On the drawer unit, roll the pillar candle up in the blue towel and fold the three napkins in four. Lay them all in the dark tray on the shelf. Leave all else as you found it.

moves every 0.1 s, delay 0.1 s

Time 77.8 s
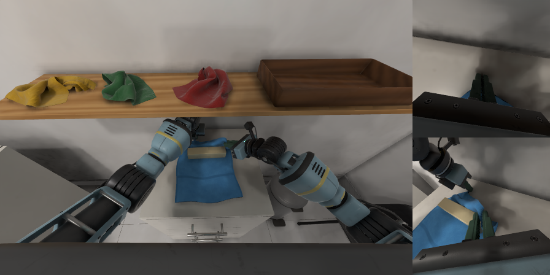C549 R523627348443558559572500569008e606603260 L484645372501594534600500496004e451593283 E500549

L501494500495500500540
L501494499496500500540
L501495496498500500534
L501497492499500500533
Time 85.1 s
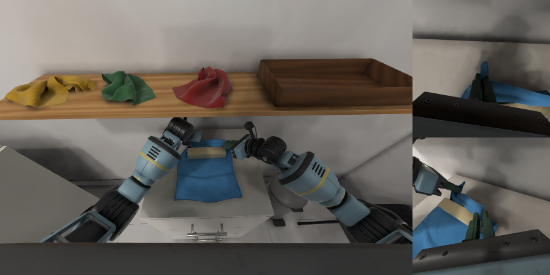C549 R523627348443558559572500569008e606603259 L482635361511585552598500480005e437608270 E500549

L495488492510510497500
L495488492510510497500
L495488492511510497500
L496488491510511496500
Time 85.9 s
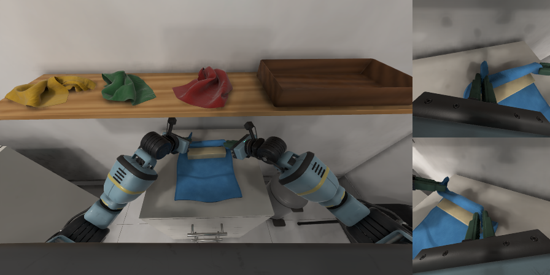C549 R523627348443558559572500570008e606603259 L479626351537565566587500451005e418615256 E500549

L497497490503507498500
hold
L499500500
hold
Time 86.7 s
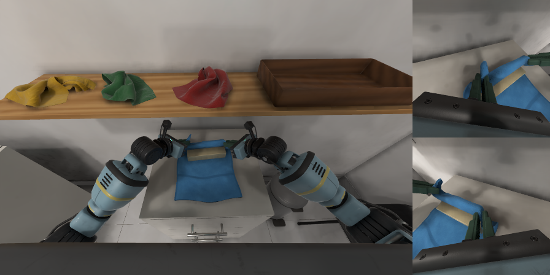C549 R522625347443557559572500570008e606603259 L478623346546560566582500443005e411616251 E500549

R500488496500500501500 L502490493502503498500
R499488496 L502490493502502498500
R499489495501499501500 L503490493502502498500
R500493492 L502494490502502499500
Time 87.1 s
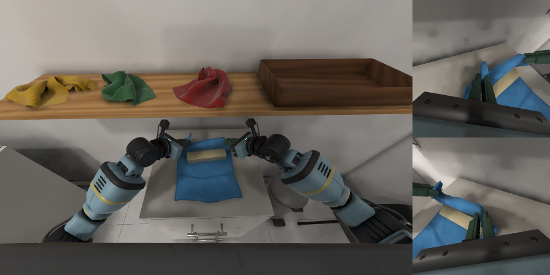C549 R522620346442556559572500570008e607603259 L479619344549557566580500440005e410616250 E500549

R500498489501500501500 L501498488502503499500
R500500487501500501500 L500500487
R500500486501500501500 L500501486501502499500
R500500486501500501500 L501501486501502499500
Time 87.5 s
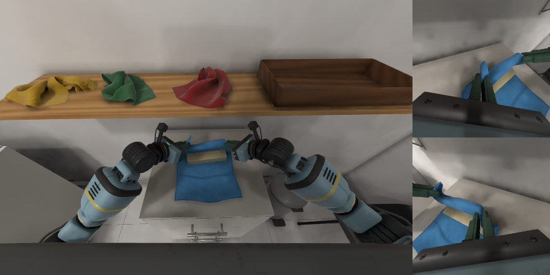C549 R522619341441555560571500570008e609603257 L480618339552555566579500438005e407616247 E500549

R500502487501500501500 L500501487501502499500
R500501492501500501500 L500500492
hold
L501500500500501500500
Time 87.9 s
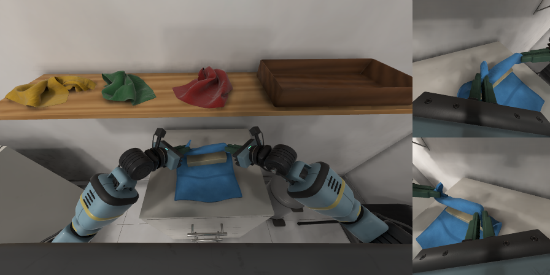C549 R522619337441553560571500570008e610605252 L480618334554553566578500437005e405617243 E500549

hold
hold
R500503494 L500504494
R500506487499500499500 L499508488
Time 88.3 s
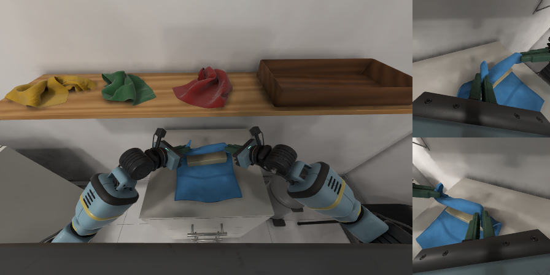C549 R522620336441553560571500570008e610605252 L480619334554553565577500436005e405617243 E500549

R500507484 L500509485499500501500
R500506485499500499500 L500509486
R501509488 L500511489498501501500
R500510491498500498500 L499511491498501502500
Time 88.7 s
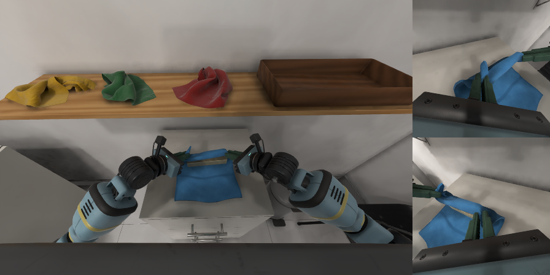C549 R522623330441555560571500570008e611606248 L480623328553555565577500437005e404618237 E500549

R500512493497500497500 L499512493498500502500
R500511493 L500512493497500502500
R501511493498500498500 L500512493497501502500
R501511494497500498500 L499512493497501503500
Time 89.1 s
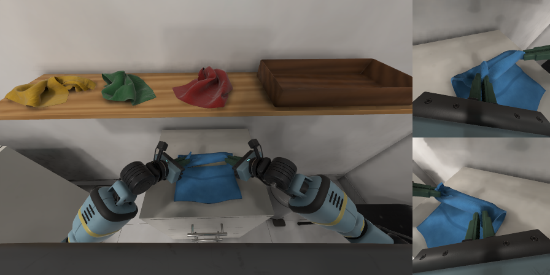C549 R522627327443558558571500570008e611607246 L480628325552558563577499437005e404619235 E500549

R500513496496500497500e500499503 L499513496497500503500
R500514499496500496500 L499514499496500504500
R501514501496500496500 L500515500495501504500
R501514501496500496500 L499516500495501504500
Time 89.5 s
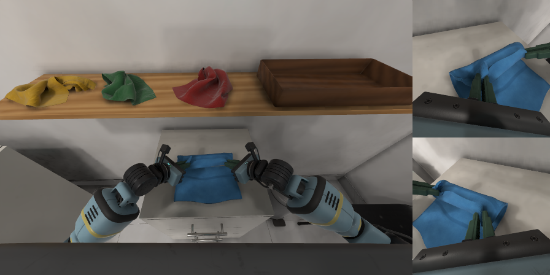C549 R522633326446564555571500570008e611607247 L480632324549563560577500436005e405619235 E500549

R501513503497500496500 L499519501495500504500
R501512505497500497500 L499522503495500504500
R500513506497500498495 L499525505494500504500
R500514506497500498500 L499528505
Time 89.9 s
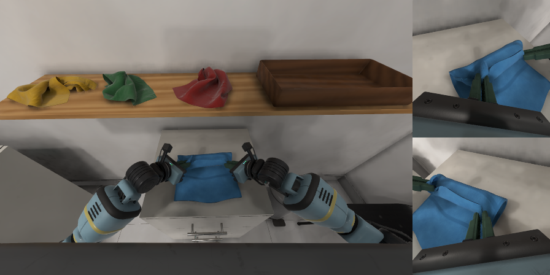C549 R523637327449568553571500570006e609608250 L480634326548565559577501436005e405619237 E500549

R499513504 L499528504
hold
hold
R500503504499500500500 L500503504499500500500
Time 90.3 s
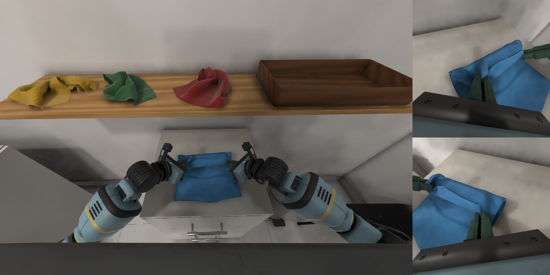C549 R523637328449567553571499570004e609608251 L480634326548565559577501436005e405619238 E500549

hold
hold
hold
hold
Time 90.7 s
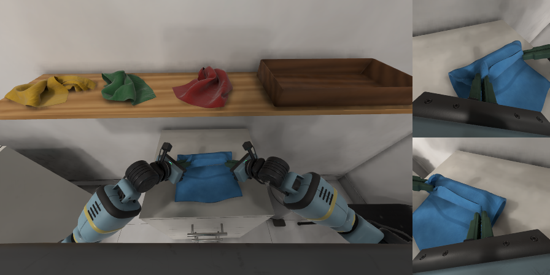C549 R523636328448567553571499570004e609607249 L480633326548564559577501436005e405619237 E500549

hold
R499504499 L498505498498501501500
R498504497 L497504493
R498503496498500499500 L495504490497500502500
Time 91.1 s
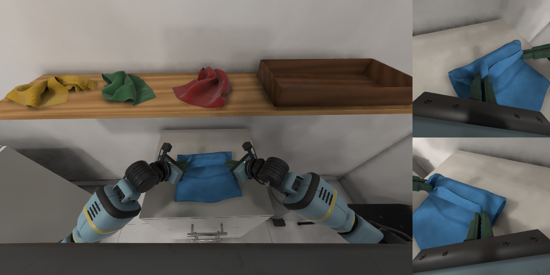C549 R523636327448567553571499570004e609607249 L480633325549565559577500436005e405619237 E500549

R498503496 L495504490
R499504497 L496506495498500502500
R500505498499500499500 L497509499498500502500
R501506499 L497512500498500502500
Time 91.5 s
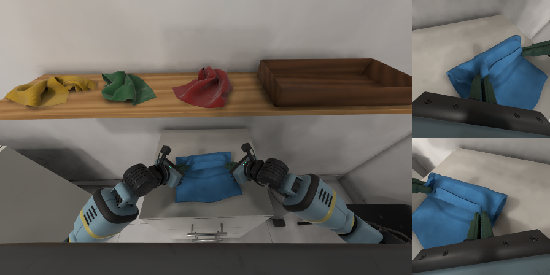C549 R522637325449568552571500570004e609608248 L479634321547567557577500436005e404619235 E500549

R501507500498500499500 L497514501497500502500
R501507500 L497517501497500503500
R501507501 L498518502497500503500
L499508502
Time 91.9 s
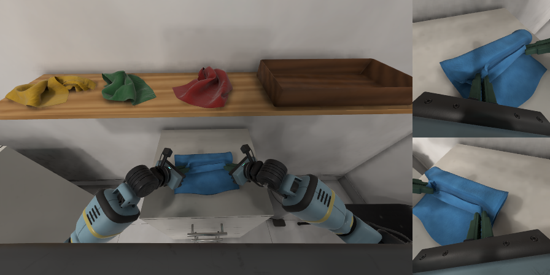C549 R522639325449570550571501571004e609608248 L479639321546569555577500436005e404619234 E500549

hold
hold
hold
R501500501500501499512 L498501500500499501512
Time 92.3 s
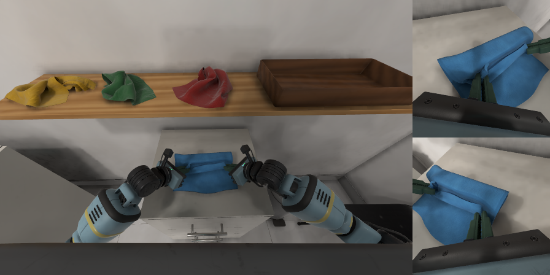C549 R522640325449570550571501571004e609608248 L479640321546570555577500436005e404619234 E500549

hold
L500500500
hold
R500500500500500500517 L500501501500501500516
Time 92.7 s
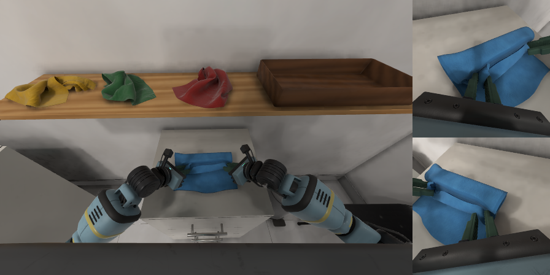C549 R522639325450570551571500570016e608608248 L478640321545570556577501437017e405619234 E500549

hold
L500500500
hold
R501500499 L499499500
R507494495 L495495497499501500500
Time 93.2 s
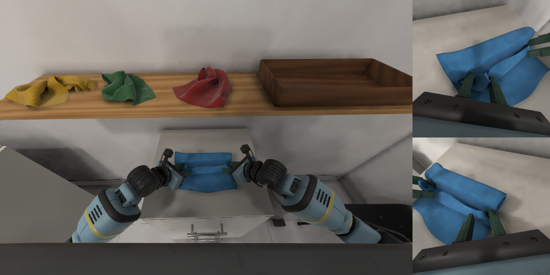C549 R522639325450570551571500570033e608608248 L478640321546570555577501436033e404619234 E500549

R513488492500500500504 L490489494499503501504
R516486490 L488486493499504501500
R516486489 L487486493499504501503
R516486490 L487486494499504501500
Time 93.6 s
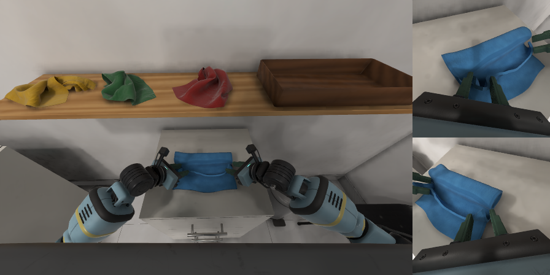C549 R527635322450570551571500570037e614606246 L475636319547571553575500433037e400617235 E500549

R515487491 L489487494499503501500
R510492494 L493492496499502501500
L498497498499501500500
L500500500
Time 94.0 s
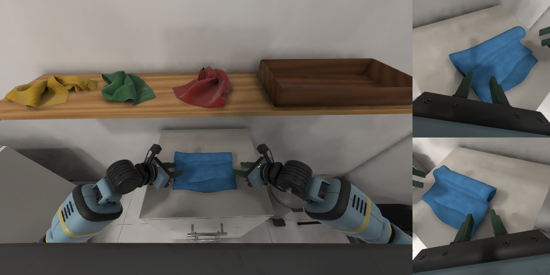C549 R533630318450570551571500570037e620601243 L470631317548572550571501430038e394613235 E500549

hold
hold
hold
L507499504499494501513
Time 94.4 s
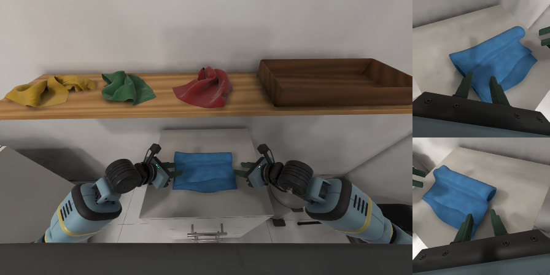C549 R533630318450570551571500570037e620601243 L470631317548572549571500430038e394613235 E500549

L513498508497489502525
L517497510496487503500
L516497509496487503520
L515497509496486502500
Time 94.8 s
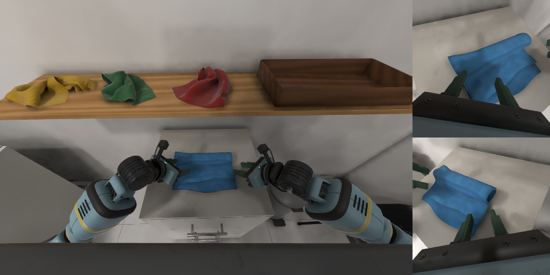C549 R533630318450570551571500570037e620601243 L476629321537576553583500444075e406618241 E500549

L515498509496486502513
L516497509497487503500
R500500500 L516497509496487503505
L516499509496487502500
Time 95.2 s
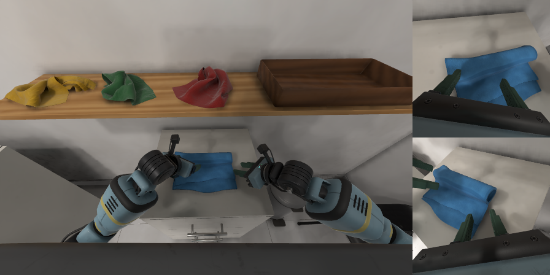C549 R533630318450570551571500570037e620601243 L483628325523581555592500462093e420620248 E500549

L517501509496487501506
L517502509495487501500
L517502509495487501505
L517502509496487501500
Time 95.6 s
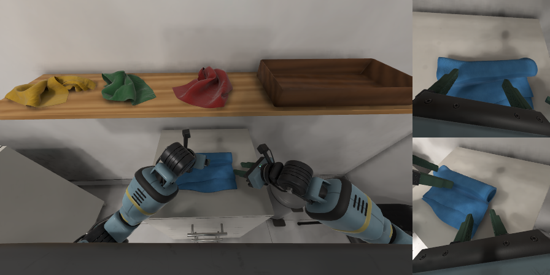C549 R533630318450570551571500570037e620601243 L489629328512584553598499478104e431619253 E500549

L517502509496486501506
L517502508495487500500
L516502507495488500500
L510504505497492501500
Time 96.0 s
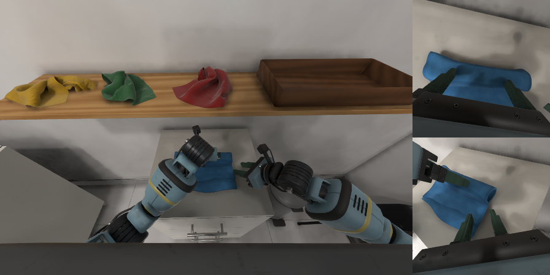C549 R533630318450570551571500570037e620601243 L497630332500588547600500501110e448616259 E500549

L504505502
L500506500
L500506500
L500507500
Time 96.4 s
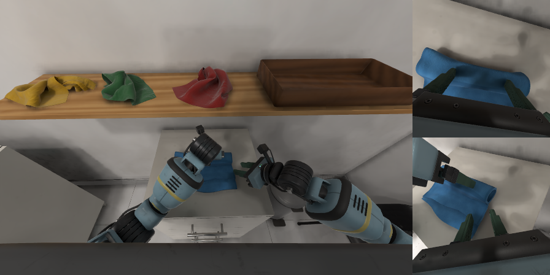C549 R533630318450570551571500570037e620601243 L498632333498588547600500503110e449615259 E500549

L500506500
L499505499
L499505500
hold
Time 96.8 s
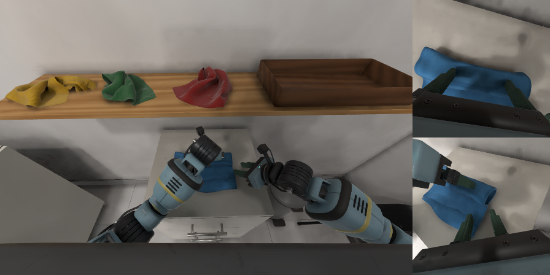C549 R533630318450570551571500570037e620601243 L498633333498588547600500503110e449616259 E500549

hold
L500503500
L500502501
L499502505
L499502507
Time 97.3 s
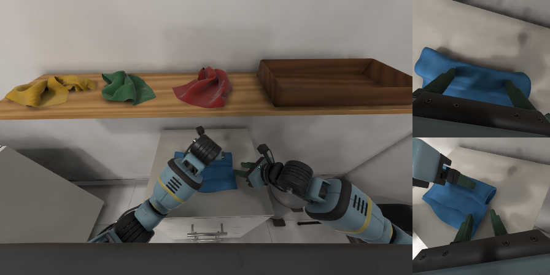C549 R533630318450570551571500570037e620601243 L498632333498588547600501503110e449616259 E500549

L500502508
L500502509
L500502510
L500502509
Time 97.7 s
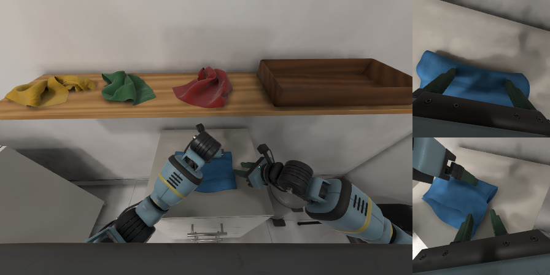C549 R533630318450570551571500570037e620601243 L498632337498588547600501503110e450615260 E500549

L500502508
L500502509
L500502509
L500502508
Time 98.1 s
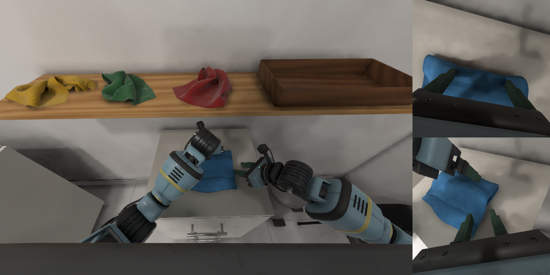C549 R533630318450570551571500570037e620601243 L498633341498588547600501503110e451613263 E500549

L499502505
hold
hold
hold
hold
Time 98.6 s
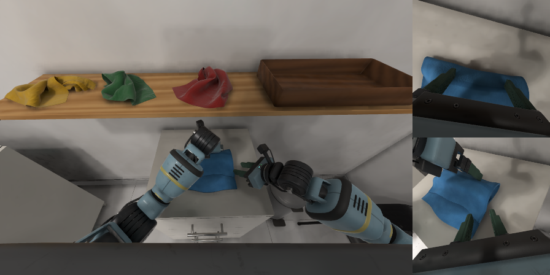C549 R533630318450570551571500570037e620601243 L498633342498588547600500503110e451612263 E500549

L500500500
L500498500
L500493498
L500489495
L500492488
L500497482
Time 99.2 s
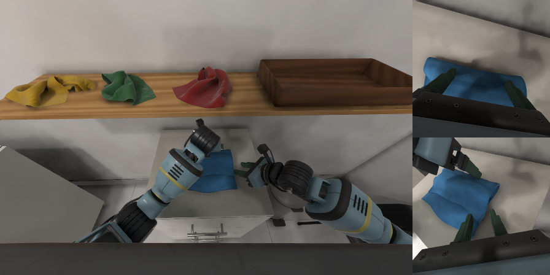C549 R533630318450570551571500570037e620601243 L498630340498588547600500503110e451613263 E500549

L500499479
L500500481
L500504489
L500507497500500500500
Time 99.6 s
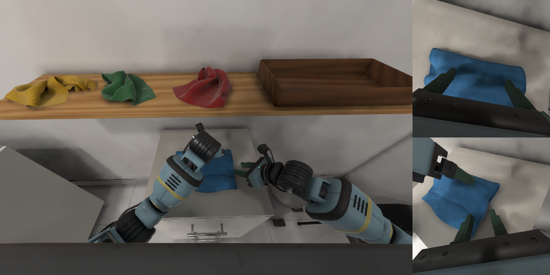C549 R533630318450570551571500570037e620601243 L498630332498588547600500503110e450616258 E500549

L501509500e495501498
L501508500
L500505500
L499503500
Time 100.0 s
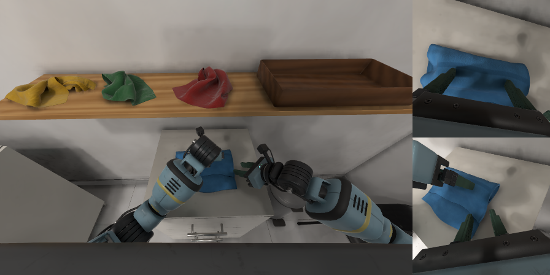C549 R533630318450570551571500570037e620601243 L499633332498588547600500503110e449616258 E500549

L499502504
L500502507
L500503508
L500503508
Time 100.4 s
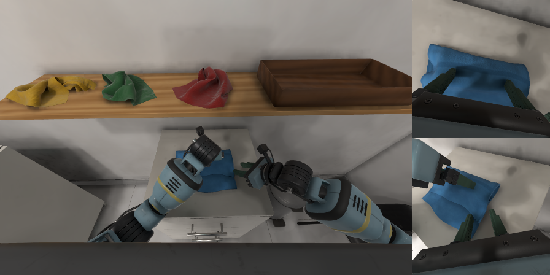C549 R533630318450570551571500570037e620601243 L498633334498588547600500503110e449615259 E500549

L499502509
L499502509
L500503509
L500503508
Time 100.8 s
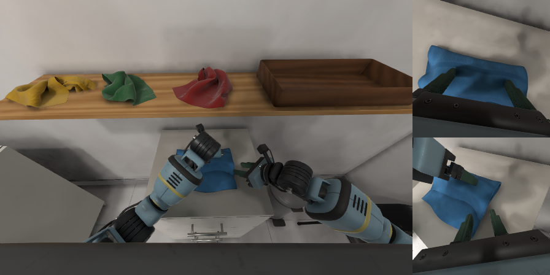C549 R533630318450570551571500570037e620601243 L498633337498588547600500503110e449614261 E500549

L500502508
L500502508
hold
L500502502
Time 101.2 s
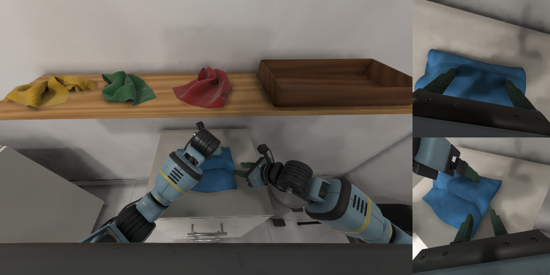C549 R533630318450570551571500570037e620601243 L498633340498588547600500503110e450613263 E500549

hold
hold
hold
hold
L500495498500500500489
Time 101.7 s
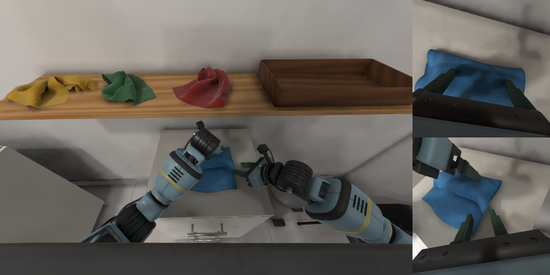C549 R533630318450570551571500570037e620601243 L498633340498588547600500503110e450613263 E500549

L500489495500501500500
L501490495500507502500
L500496496499512506497
L500499498499515507500
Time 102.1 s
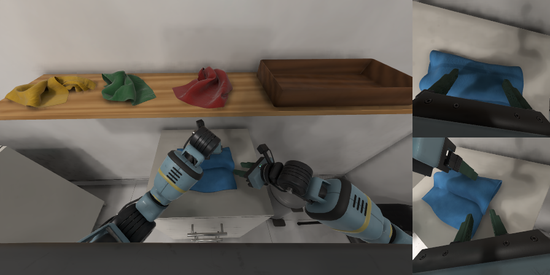C549 R533630318450570551571500570037e620601243 L498630339499588547600502499099e449613263 E500549

L501500498499516507500
L501500497499516507500
L501499497498515507497
L500500498498515508500
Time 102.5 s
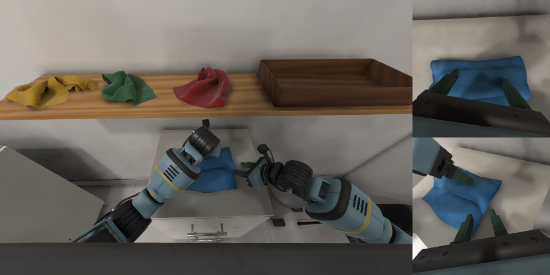C549 R533630318450570551571500570037e620601243 L499629337500589546596512476096e446612265 E500549

L500500498499516507500
L501500497499516507500
L501500497499515507497
L501500498499515507500
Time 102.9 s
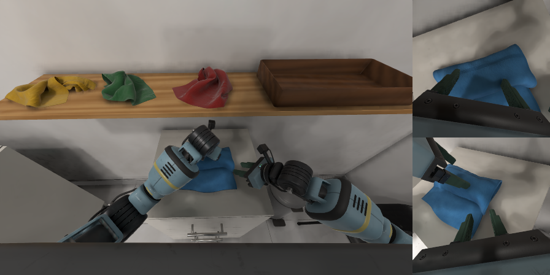C549 R533630318450570551571500570037e620601243 L499629336501590543584523451090e443609269 E500549

L501500498499515507500
L500500497498516507500
L500500497498516507497
L500499497499515507500
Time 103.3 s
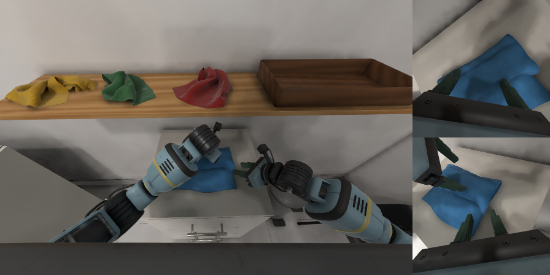C549 R533630318450570551571500570037e620601243 L499629335501591541568529432087e440607272 E500549

L501499497499515507500
L501500498499515507500e493492509
L500500498499515508497
L500500497499516507500
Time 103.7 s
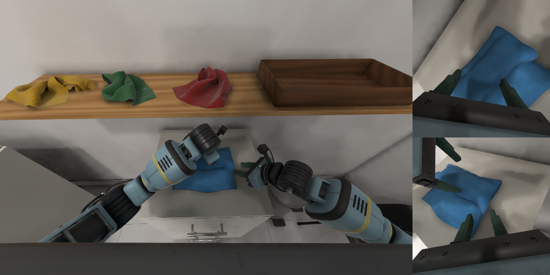C549 R533630318450570551571500570037e620601243 L499629334501592539550534420087e438605274 E500549

L500500497499516507500
L500499498499515507500
L500500497498515507500
L500500497498515507500
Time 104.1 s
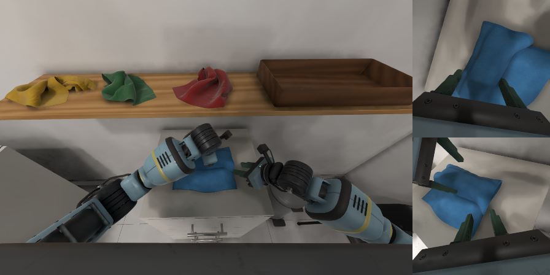C549 R533630318450570551571500570037e620601243 L500629333499593537523537410084e435601277 E500549

L500501498499514507497
L501507501500509504500
L500513504
L500516505
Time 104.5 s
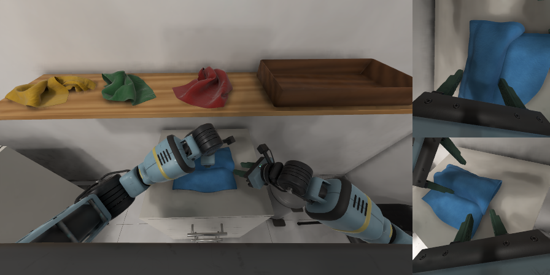C549 R533630318450570551571500570037e620601243 L500630332498593536505536407081e435600279 E500549

L500516505499500500500
L501514504493500500500
L500511503487500500500
L500508503484500499500
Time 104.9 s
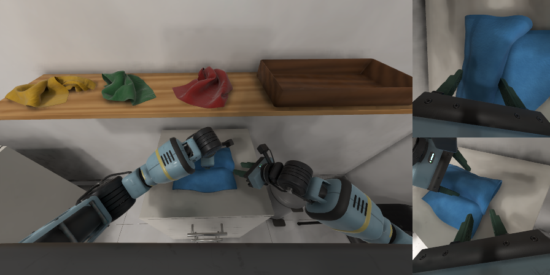C549 R533630318450570551571500570037e620601243 L500637335498596530505530405081e437600279 E500549

L500508502485500499500
L501505501491500499500
L500501500497500500500
hold
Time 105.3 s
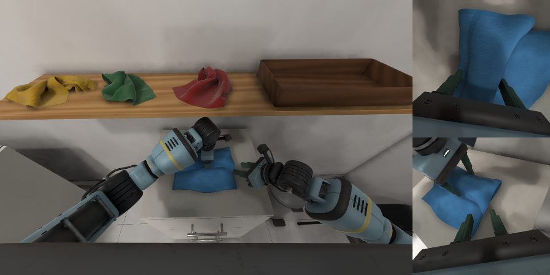C549 R533630318450570551571500570037e620601243 L500640335499599513505513401081e441597281 E500549

L500500500
hold
hold
L500501500498500500500
L500502500496500500495
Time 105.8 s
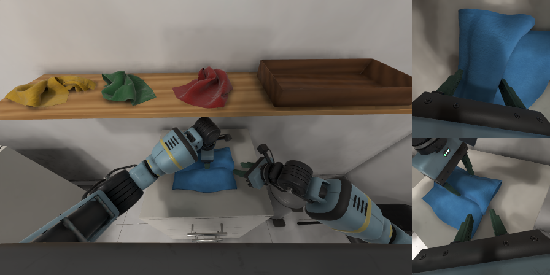C549 R533630318450570551571500570037e620601243 L500640335499599513505513401081e441597281 E500549

hold
L500500500499500500495
hold
L500500500500500500495
